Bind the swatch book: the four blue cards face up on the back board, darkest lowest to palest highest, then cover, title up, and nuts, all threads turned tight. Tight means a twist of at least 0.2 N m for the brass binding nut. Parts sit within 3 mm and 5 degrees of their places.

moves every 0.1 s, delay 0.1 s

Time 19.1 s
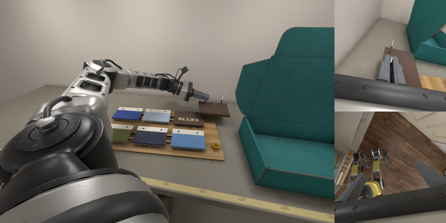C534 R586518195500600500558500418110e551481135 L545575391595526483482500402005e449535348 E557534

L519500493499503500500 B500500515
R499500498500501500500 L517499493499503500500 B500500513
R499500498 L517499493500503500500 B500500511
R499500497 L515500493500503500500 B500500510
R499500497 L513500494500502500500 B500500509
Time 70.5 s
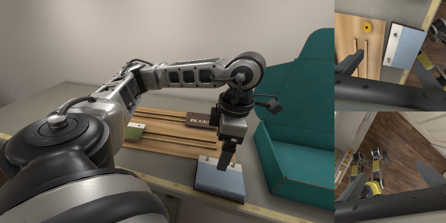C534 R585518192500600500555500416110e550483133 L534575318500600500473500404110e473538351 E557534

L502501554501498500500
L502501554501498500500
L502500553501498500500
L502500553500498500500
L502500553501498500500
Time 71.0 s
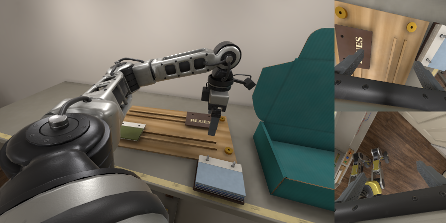C534 R585518192500600500555500416110e550483133 L535575348500600500477500403110e465538351 E557534

L502506551501498500500
L502515547501498500500
L502523535
L502528517e502504500
L501523505
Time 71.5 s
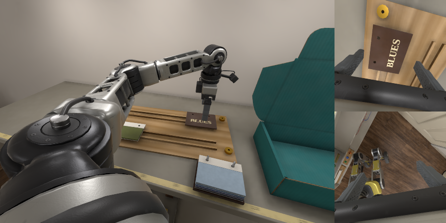C534 R585518192500600500555500416110e550483132 L535582371500600499480499402110e467539351 E557534

L500511501
hold
hold
hold
L497507500
L495514500
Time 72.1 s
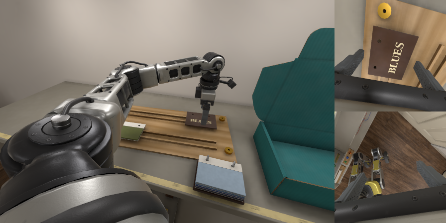C534 R585518192500600500555500416110e550483133 L535586372500600500479500402110e467540351 E557534

L496516500
L498514500
L499508500
hold
L500500500
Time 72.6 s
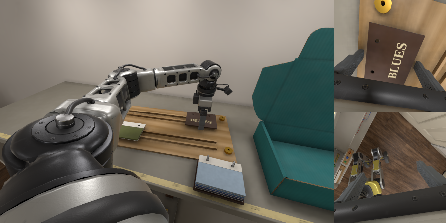C534 R585518192500600500555500416110e550483133 L534593372500600500480500402110e465542351 E557534

L500500500500500500483
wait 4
L500500500500500500495
hold
hold
L500485500
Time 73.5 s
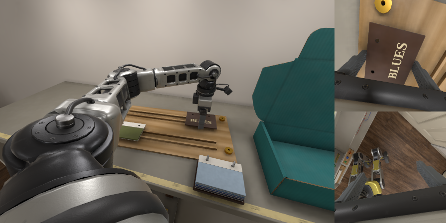C534 R585518192500600500555500416110e550483133 L534593372500600500480500402097e465542351 E557534

L500469498
L500460488
L500461476
L500474463499501501500
L500488453499502501500
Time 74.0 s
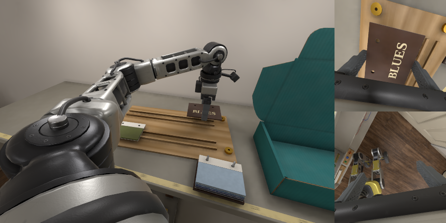C534 R585518192500600500555500416110e550483133 L534576365501600501479501402097e464537351 E557534

L500496448500502500500
L499499447500502500500
L499501447499502500500
L500501446499502500500
L500501446499502500500e516498500
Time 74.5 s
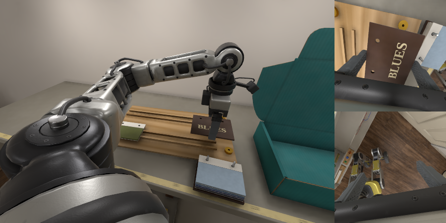C534 R585518192500600500555500416110e550483133 L533574336500600501475501403097e465537351 E557534

L500501447499503500500
L500503448499503500500
L500507451
L500516468
L500522486499501500500
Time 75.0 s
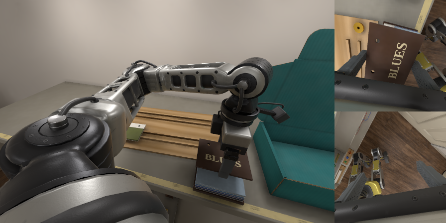C534 R585518192500600500555500416110e550484133 L533577309500600501472501404097e476539351 E557534

L499516496
L500505499500500500500
hold
L500500500
hold
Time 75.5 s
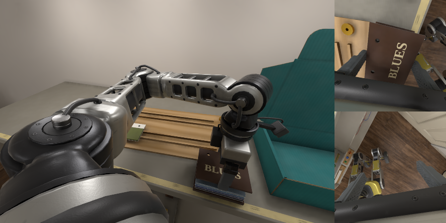C534 R585518192500600500555500416110e550484133 L533583307500600500471500404097e478541350 E557534

L500502501
L500504501
L499505500
L499505500
L500503500
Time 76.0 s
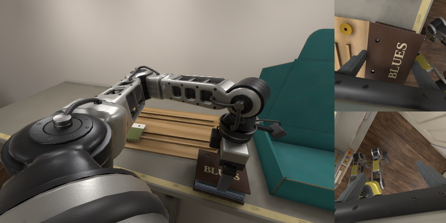C534 R585518192500600500555500416110e550484132 L533585307500600500471500404097e477542350 E557534

hold
hold
L500506500
L500512500
L500509499
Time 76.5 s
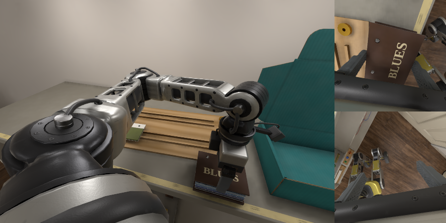C534 R585518192500600500555500416110e550484133 L533587307500600500471500404097e477543350 E557534

hold
L500500500
hold
L500500500500500500513
hold
hold
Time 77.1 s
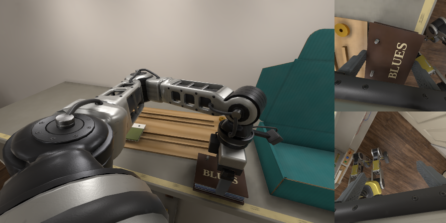C534 R585518192500600500555500416110e550484132 L533588307500600500471500404109e476544350 E557534

hold
L500498500
L500484500
L500471502500499500460
L502470510500496500460
L503476520500493500460
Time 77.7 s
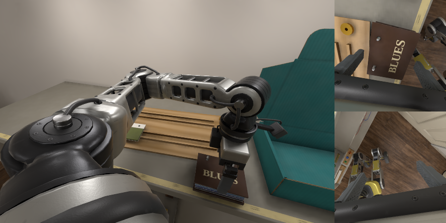C534 R585518192500600500555500416110e550484132 L533582307500600500472500404108e477541350 E557534

L505486533500488500467
L506495542500483500500
L507500546500481500500
L507501547500482500500
L507500547500482500500
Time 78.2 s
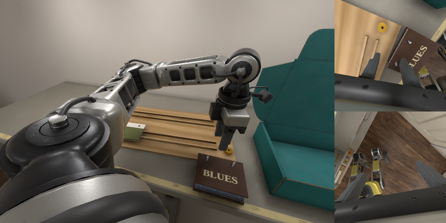C534 R585518192500600500555500416110e550484132 L536575325500600500497500400044e471538351 E557534

L507500547501481500500
L507500547501481500500e501496500
L507500546501482500500e503496500
L507500544501482500500e506498500
L508500540500482500500e510499500
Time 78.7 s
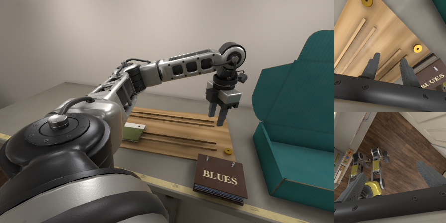C534 R585519192500600500555500416110e550484132 L540576352500600500532500405044e470538351 E557534

L512500537501482500500e515499499
L516500534501482500500e522496499
L527500529501482500500
L537502523501482500500
L537513514501485499500
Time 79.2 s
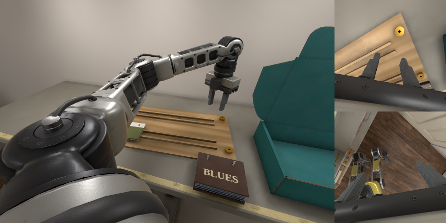C534 R585517192500600500555500416110e550483133 L548574372500600499562500422044e481535350 E557534

L529524507501489499500
L517530503
L508528500501499500500
L502518499
hold
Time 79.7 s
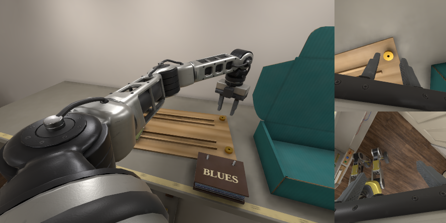C534 R585517192500600500555500416110e550483133 L560586376500600500575500433044e495538347 E557534

hold
hold
L497506499
L493512498500502500500
L494515499
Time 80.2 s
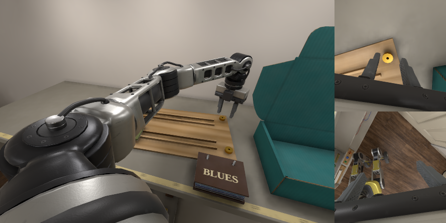C534 R585517192500600500555500416110e550483133 L560588375500600500574500433044e494539347 E557534

L498514499
L500508500
hold
L500500500
L500500500500500500477
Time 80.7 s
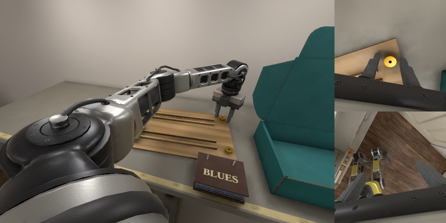C534 R585517192500600500555500416110e550483133 L558594375500600500573500432044e492542347 E557534

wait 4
L500500500500500500496
hold
hold
L500484500
L499468498500499500500
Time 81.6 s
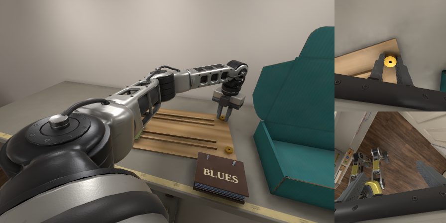C534 R585517192500600500555500416110e550483133 L558593375499600500573500432024e492542347 E557534

L495458492500497499500
L490458484500492500500
L482468472500478500500
L476481462499466500500
L473491456499464501500
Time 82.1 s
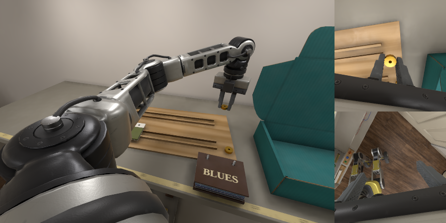C534 R585517192500600500555500416110e550483133 L552573366501600501587500452024e485535349 E557534

L473495454499466501500
L474497452499464500500
L475497452499461500500
L476498452499461501500
L477498451498462501500
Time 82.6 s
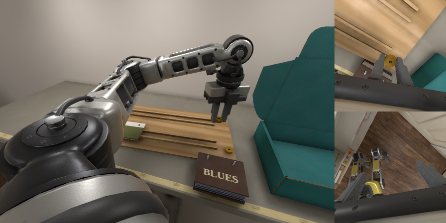C534 R585517192500600500555500416110e550483133 L538570340501600501598499519024e470536351 E557534

L477498451498462500500
L479499454499464500500e493493501
L485507467499475500500e495491500
L491514481499487501500e497496500
L496511491499495501500e499502500
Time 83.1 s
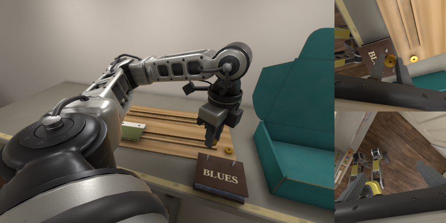C534 R585518192500600500555500416110e550483133 L528573319500600501571499570024e466535351 E557534

L499504497
hold
hold
L500509500
L500518501
L500518501
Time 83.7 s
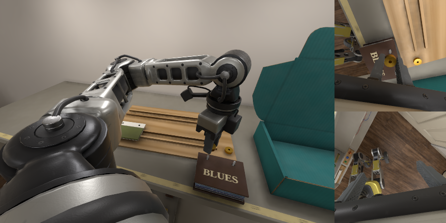C534 R585518192500600500555500416110e550483133 L527576317500600500569500572024e465535351 E557534

L499513500
L500509500
L500506500
hold
hold
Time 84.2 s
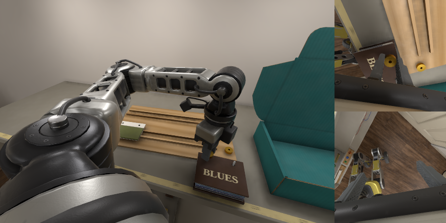C534 R585518192500600500555500416110e550483133 L527582317500600500570500572024e464538351 E557534

L500500500
hold
hold
L500503500
L500506500500502500500
L500505500500513500500
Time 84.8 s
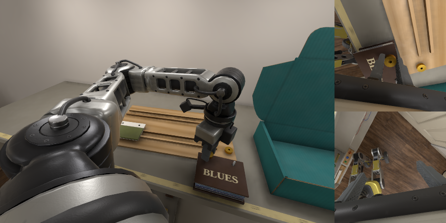C534 R585518192500600500555500416110e550483133 L527583317500600500570500572024e464538351 E557534

L500501500500527500500
L500501500500543500500
L500501500500554500500
L500501500500558500500e499499500
L501501500500559500500
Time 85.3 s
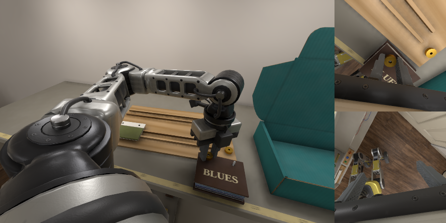C534 R585518192500600500555500416110e550483133 L527584317500600500598500519024e464539351 E557534

L501501500500559500500
L500501500500559500500
L500501500500559500500
L500501500500558500500e500498500
L500501499500558500500
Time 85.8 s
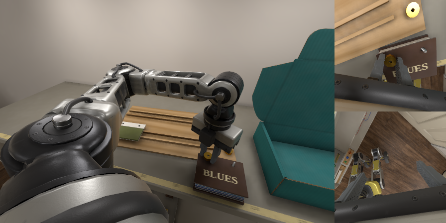C534 R585518192500600500555500416110e550484133 L527585317500600500568500427024e464540351 E557534

L500501499500559500500
L500501499500559500500
L500501499500559500500
L500501499500559500500e500498500
L500501499500559500500
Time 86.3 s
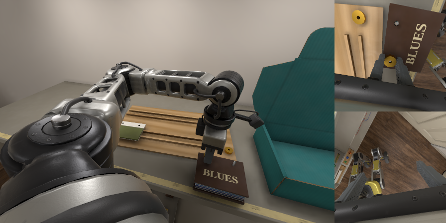C534 R585518192500600500555500416110e550483133 L527585317500600500454500411024e464539351 E557534

L500501499500559500500
L500501500500559500500
L500501500500559500500
L500501500500559500500
L500501500500559500500e500498500
